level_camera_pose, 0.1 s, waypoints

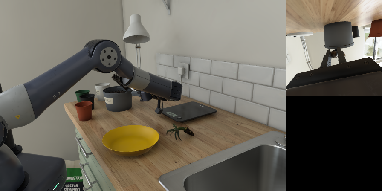R -46 282 1013, -68 18 71, -68 18 -71, 22. Camera 377, -1 28 96, 100 5 0
R488570503432518571432518429022

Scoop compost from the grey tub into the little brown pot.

R488571504431514571431517429000
